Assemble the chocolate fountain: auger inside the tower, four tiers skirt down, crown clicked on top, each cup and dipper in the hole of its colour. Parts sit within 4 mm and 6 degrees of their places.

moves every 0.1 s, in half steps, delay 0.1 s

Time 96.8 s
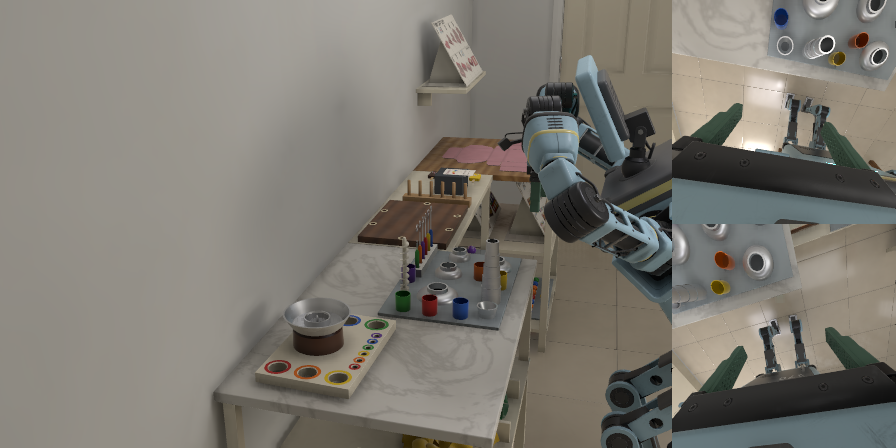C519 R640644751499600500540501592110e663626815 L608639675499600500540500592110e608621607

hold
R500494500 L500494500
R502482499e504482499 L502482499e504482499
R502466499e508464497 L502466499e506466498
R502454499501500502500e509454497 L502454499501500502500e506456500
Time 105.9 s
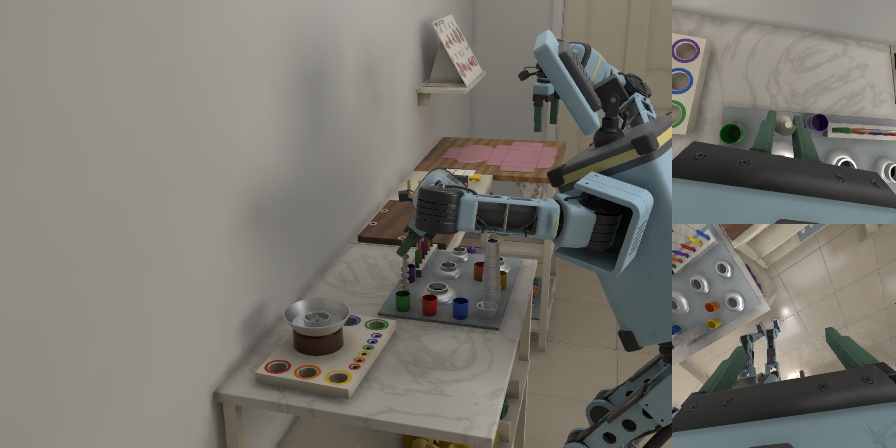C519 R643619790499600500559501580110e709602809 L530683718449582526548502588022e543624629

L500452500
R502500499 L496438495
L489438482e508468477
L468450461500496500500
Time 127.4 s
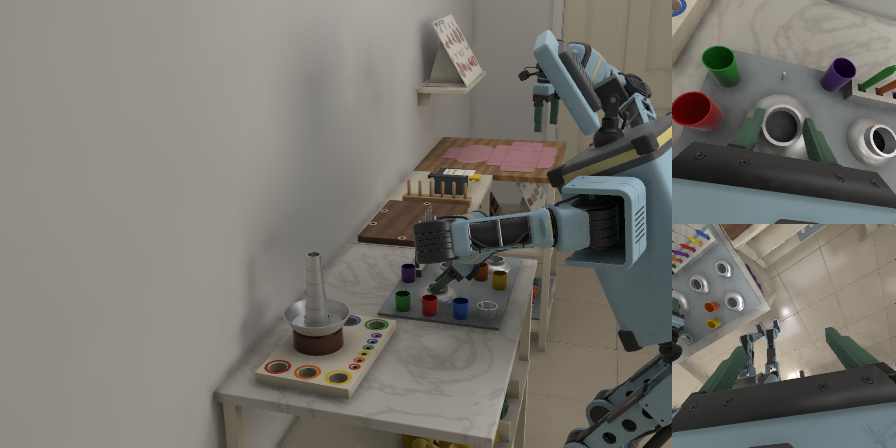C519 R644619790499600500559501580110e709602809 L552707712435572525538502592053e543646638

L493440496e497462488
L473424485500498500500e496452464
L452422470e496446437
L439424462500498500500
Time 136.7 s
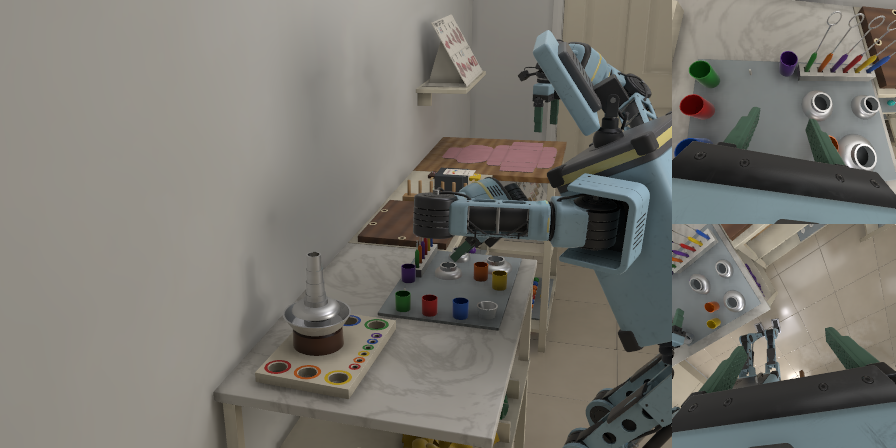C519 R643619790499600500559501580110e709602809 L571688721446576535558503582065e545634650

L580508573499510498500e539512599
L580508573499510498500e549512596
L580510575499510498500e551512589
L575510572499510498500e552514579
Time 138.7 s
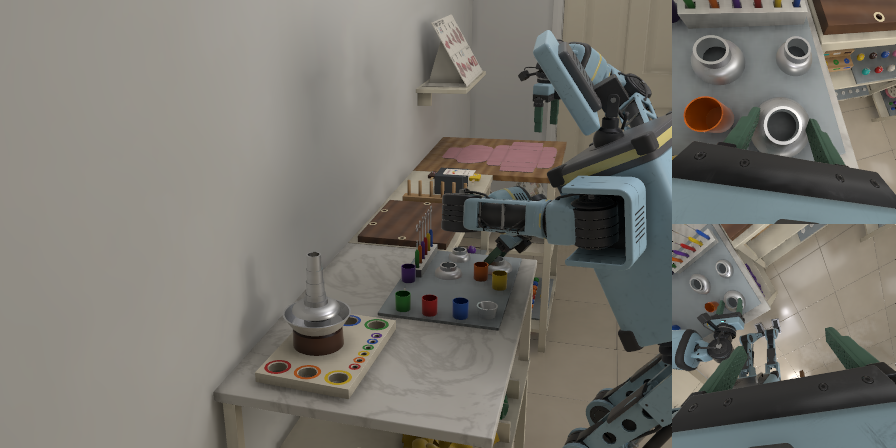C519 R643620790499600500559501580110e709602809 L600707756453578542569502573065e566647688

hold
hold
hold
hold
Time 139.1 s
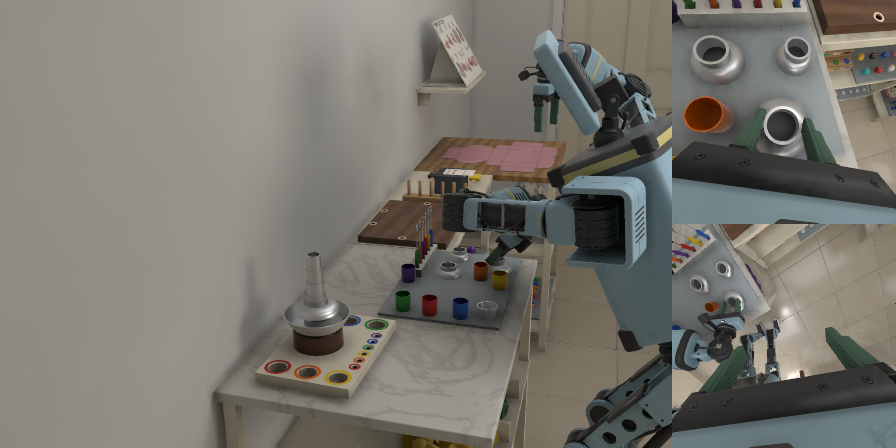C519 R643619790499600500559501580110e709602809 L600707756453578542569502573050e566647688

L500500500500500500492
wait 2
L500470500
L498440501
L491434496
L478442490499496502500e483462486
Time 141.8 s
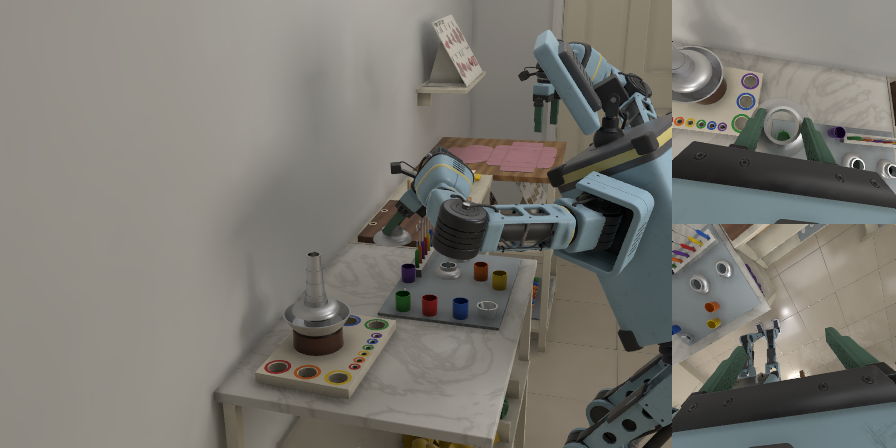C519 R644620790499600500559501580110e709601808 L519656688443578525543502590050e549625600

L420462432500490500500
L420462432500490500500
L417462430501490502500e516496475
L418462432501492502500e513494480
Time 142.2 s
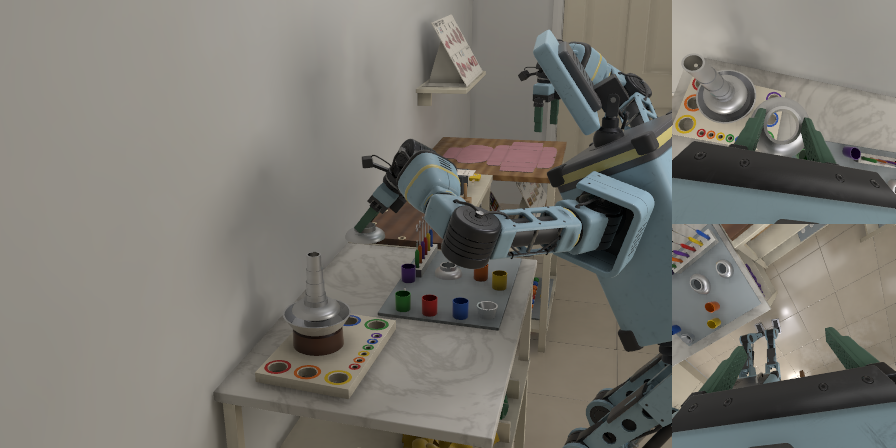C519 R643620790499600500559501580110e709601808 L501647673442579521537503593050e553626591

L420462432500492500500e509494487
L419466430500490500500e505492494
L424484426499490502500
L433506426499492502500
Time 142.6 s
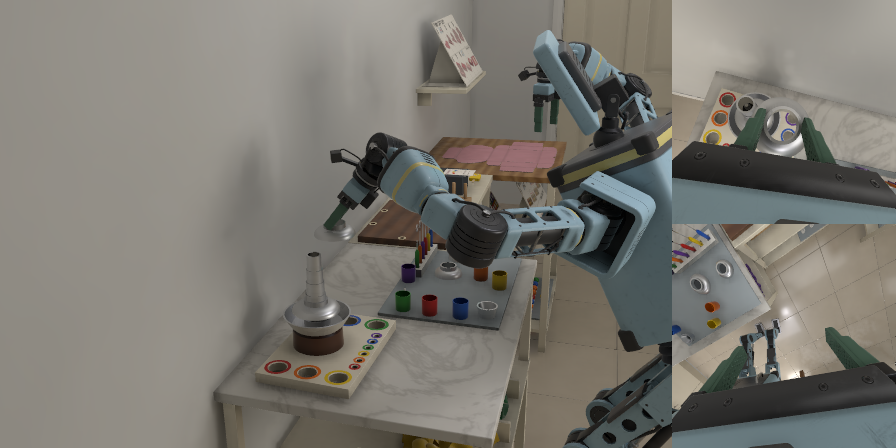C519 R643619790499600500559501580110e709601808 L483640658441579517531502595050e555624588

L449522440500494500500
L470528461500496500500
L486518481
hold
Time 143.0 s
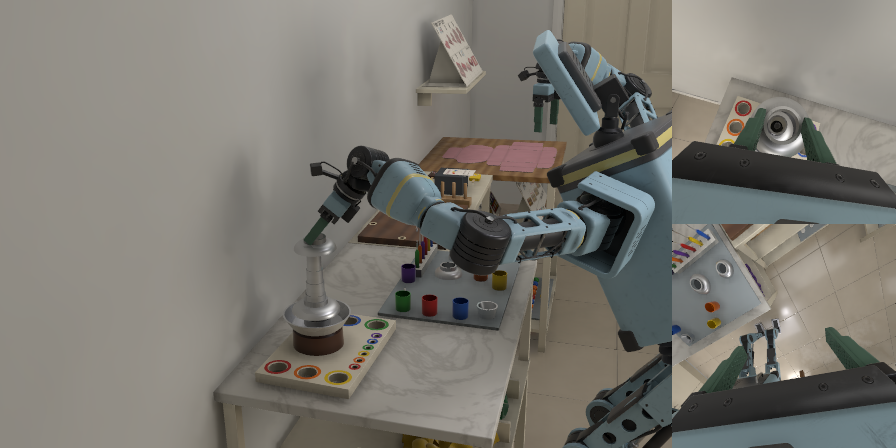C519 R643619790499600500559501580110e709601808 L474645646440579514527503596050e557626585

L501500502500498500500
hold
hold
L498514499
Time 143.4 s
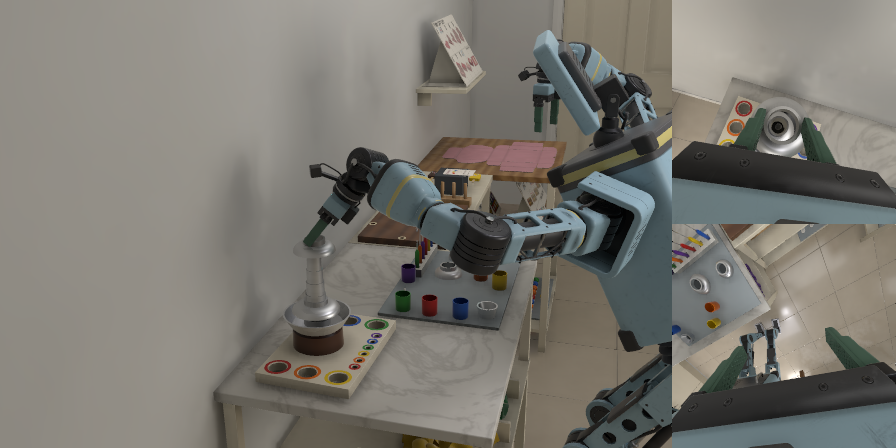C519 R643620790499600500559501580110e709601808 L474645646440579514526503596050e557627585

L497530497
L497546497
L499554498
L500558500502500499500
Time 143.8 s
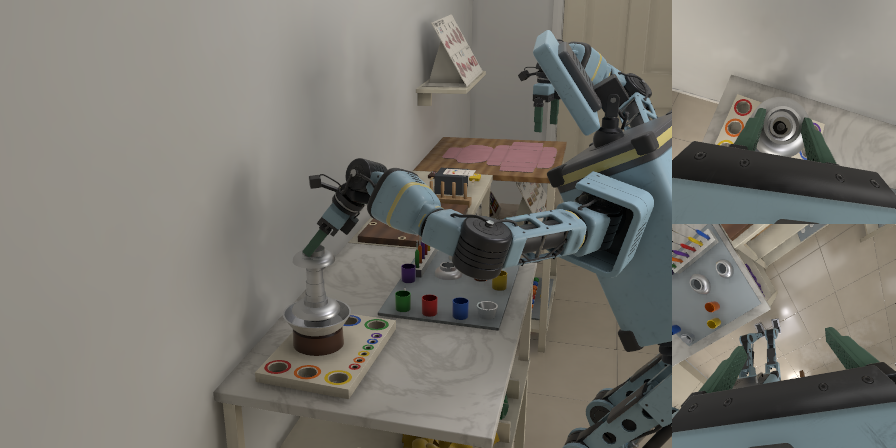C519 R643619790499600500559501580110e709601808 L473652646440579514526503596050e557629584

L500556500
L500550500
L500540500
L500522500
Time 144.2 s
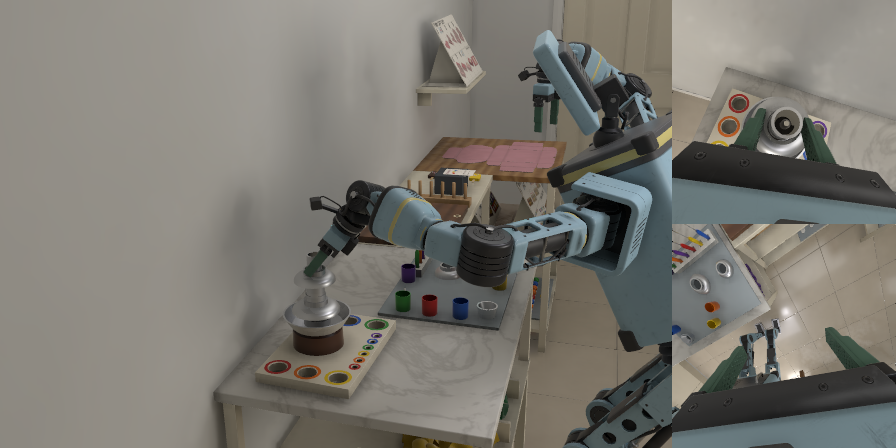C519 R643619790499600500559501580110e709601808 L473664646440579515527502596050e558632582

hold
hold
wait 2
L502500499
L502504499
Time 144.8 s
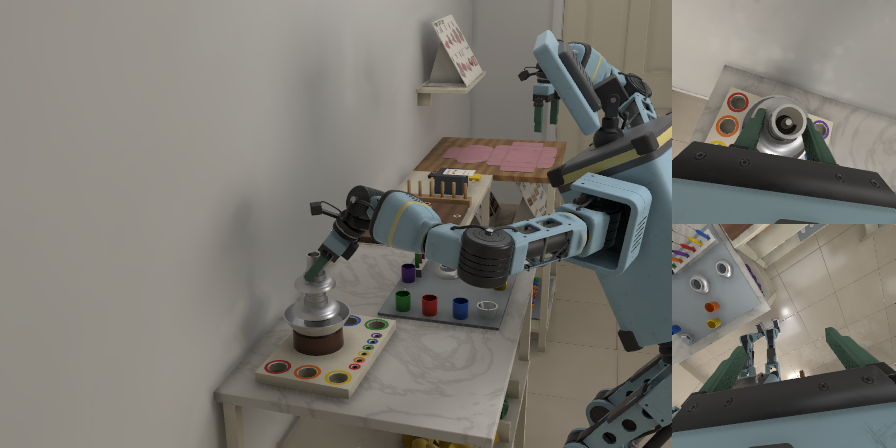C519 R643619790499600500559501580110e709601808 L473666646440579515527502596050e559632582

L502508499
L500510500
L500512500
L500512500
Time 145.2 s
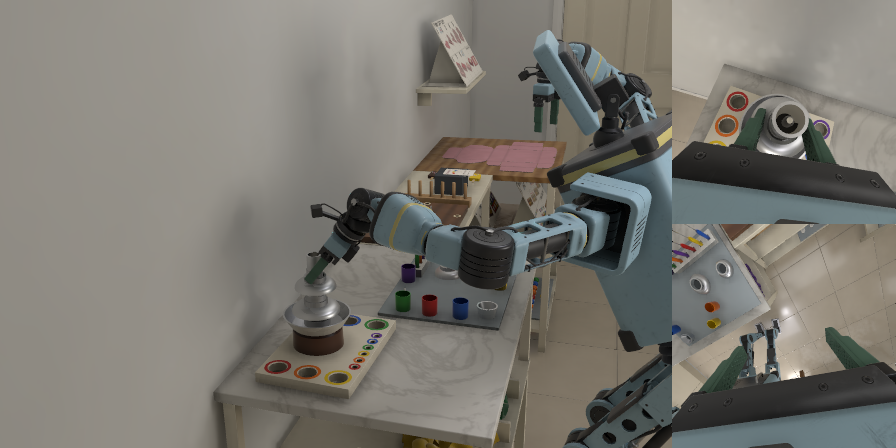C519 R643619790499600500559501580110e709601808 L473667646440579515527502596050e559633582

L500512500
L500510500
L500510500
L500512500
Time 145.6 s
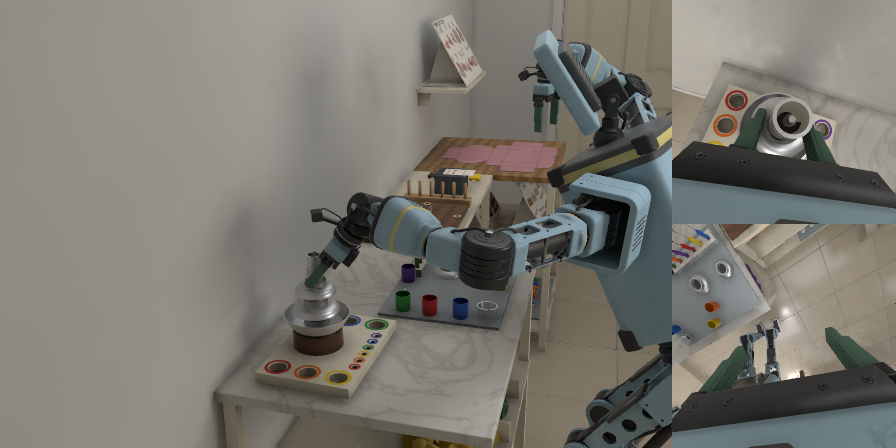C519 R643619790499600500559501580110e709601808 L473670646440579515527502596050e559633581

L500512500
L500512500
L502510499
L502510499
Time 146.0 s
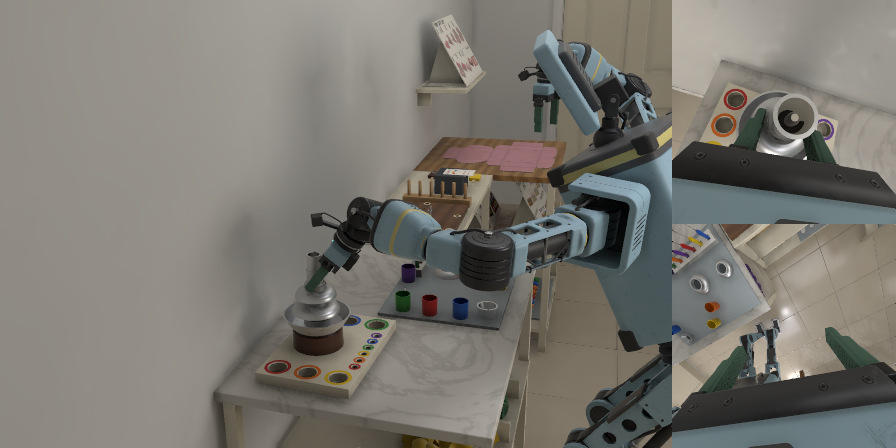C519 R643619790499600500559501580110e709601808 L473673646440579515527502596050e559634581

L499510498
hold
hold
hold
L500500500500500500514
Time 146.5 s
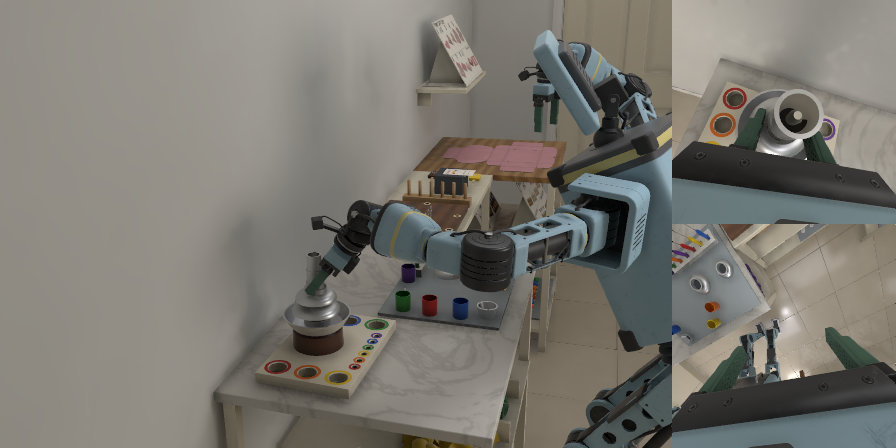C519 R644620790499600500559501580110e709601808 L473674646440579515527502596050e559634581

L500500500500500500511
hold
hold
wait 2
L529494494
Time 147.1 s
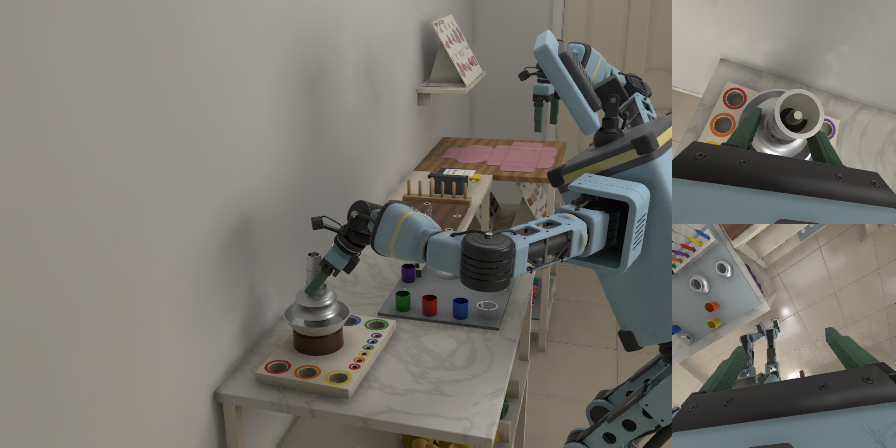C519 R643620790499600500559501580110e709601808 L473674646440579515527502596061e559634581

L559488489
L579488498498502501500
L583494522498506499500
L578506552499510498500
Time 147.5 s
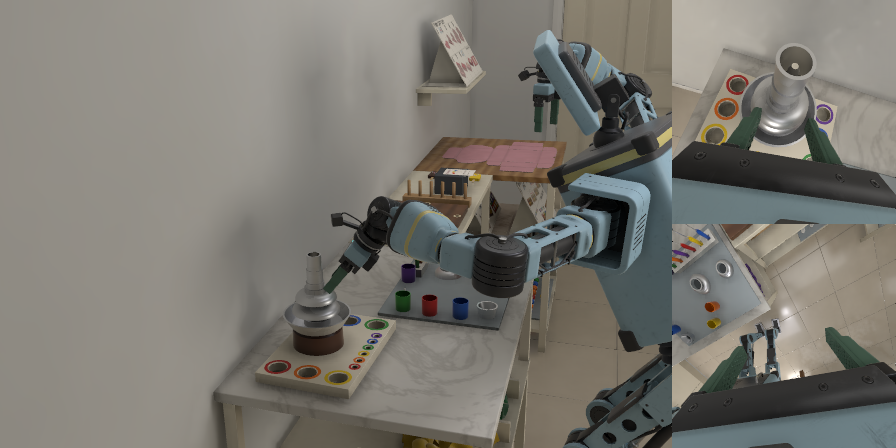C519 R644619790499600500559501580110e709601808 L486672645440579515528503596061e564635575

L572516577499514496500e484494515
L569518588499516496500e474492531
L570516590499516498500e469494538
L572520589497514497500e465498544
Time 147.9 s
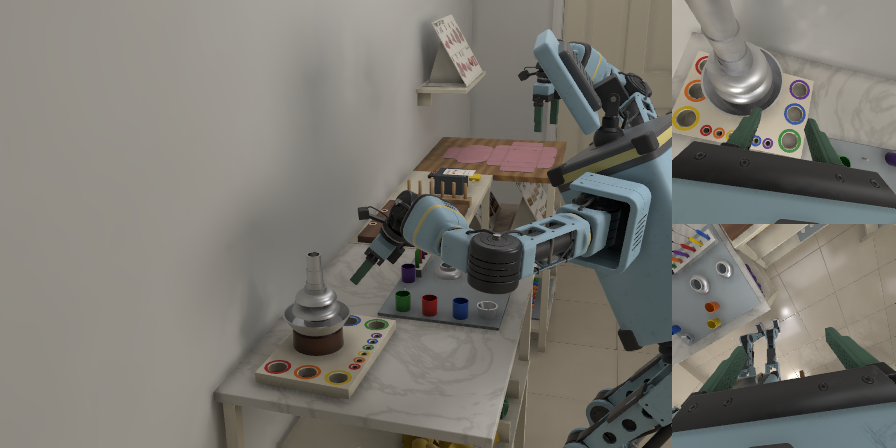C519 R643620790499600500559501580110e709601808 L502675662443580520537503593061e562634577

L572516589497514497500e461494553
L569518588499516496500
L570518590499516496500
L569518588499514496500
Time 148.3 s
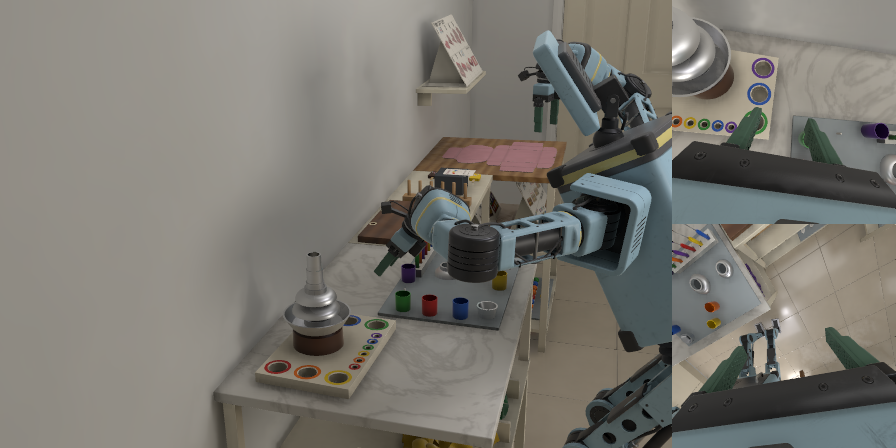C519 R643619790499600500559501580110e709602808 L517679681447581525548504588061e554633588

L569518588499516498500
L571518588499516498500e469498586
L572516589499516496500e472496589
L570516590499516496500e477500598
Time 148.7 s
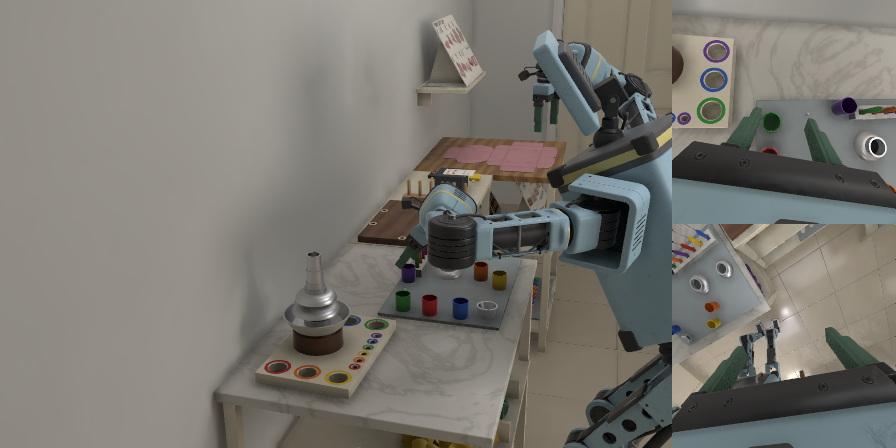C519 R643619790499600500559501580110e709602808 L531682698451582530556504583061e547633605

L569518586499514496500e483504599
L571518586499514498500e489508599
L569514588499516498500e496506601
L571520588497516497500e501510602
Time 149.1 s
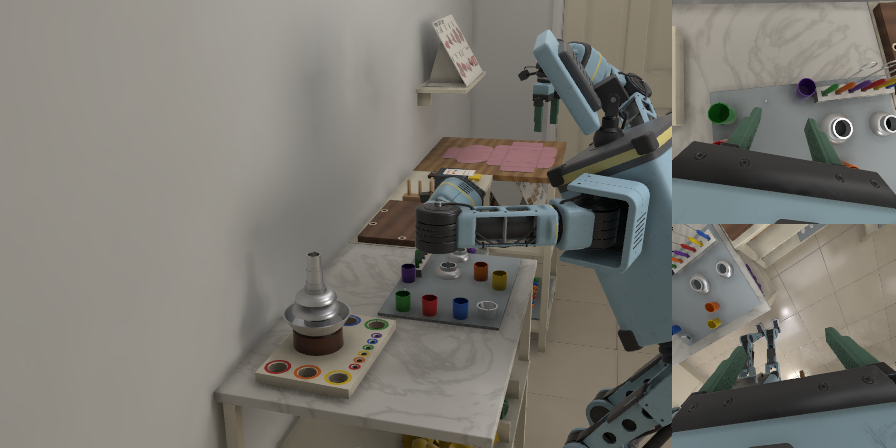C519 R643619790499600500559501580110e709601808 L548686720457583534566503575061e543634627

L571518588499516496500e508510600
L569518586499514498500e516512597
L564522583499514498500e521514592
L541536561499510498500e519524565
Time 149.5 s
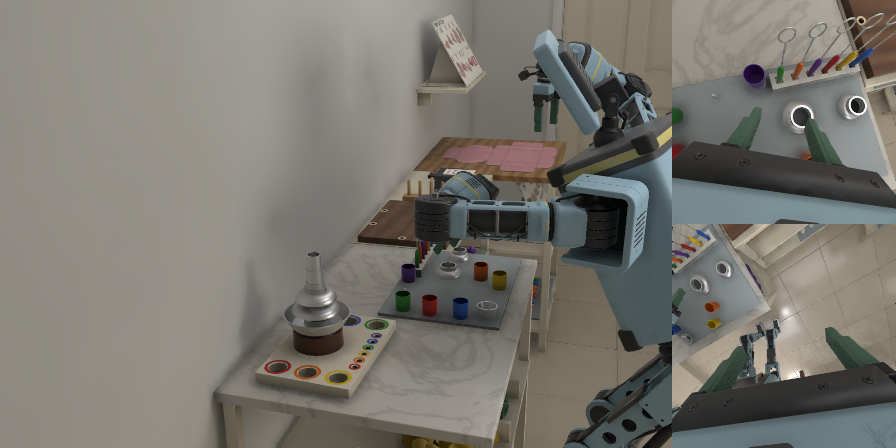C519 R643619790499600500559501580110e709601808 L563690739462585538574503567061e544636649

L518544539e513528538
L503530518502502499500e507518517
L499510504
hold
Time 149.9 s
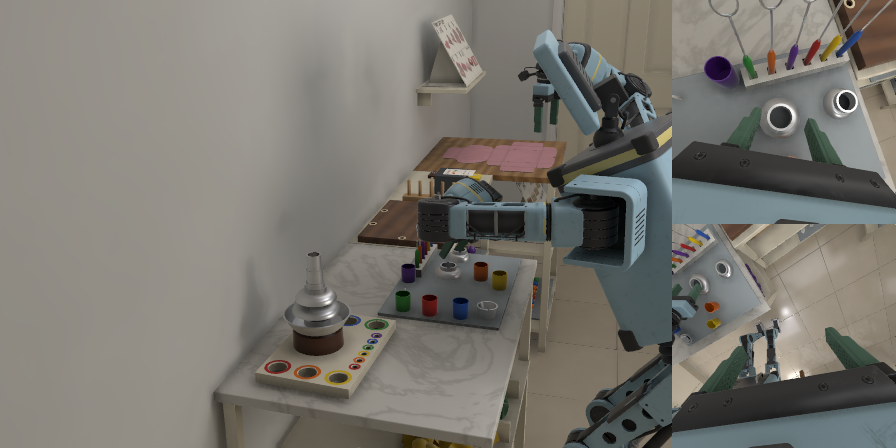C519 R643620790499600500559501580110e709601808 L567697747464585539576503565061e548640659

hold
L492522509
L486542515
L488548510
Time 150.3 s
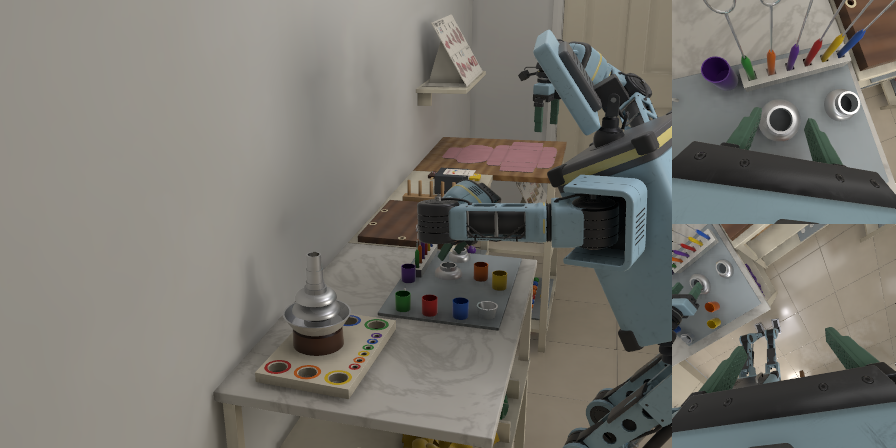C519 R644619790499600500559501580110e709601808 L566700748464585539576502565061e548642659

L495540504
L500524500
hold
hold
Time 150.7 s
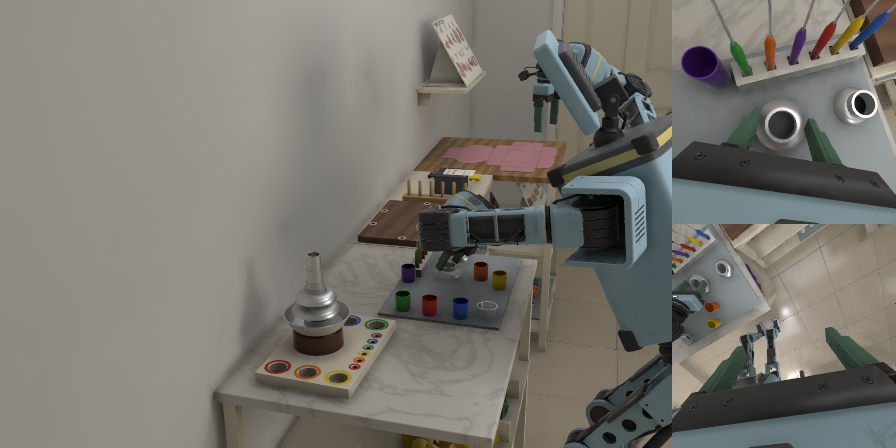C519 R643619790499600500559501580110e709601808 L565707748464585539576502564061e548647660

L499500498499500498480
hold
L500500500500500500500
hold
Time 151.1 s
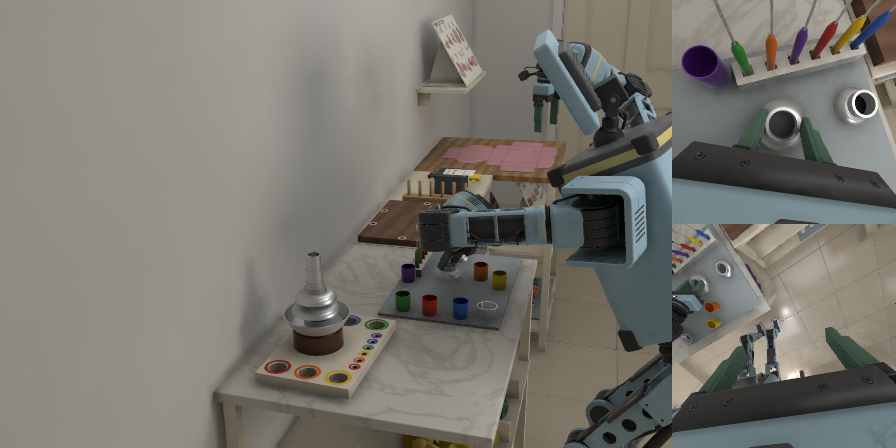C519 R643619790499600500559501580110e709601808 L565707748465585539576502564045e548647660

L500500500500500500493
L500500500
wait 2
L498470499e495474497
L491442492
L473434470500496500500
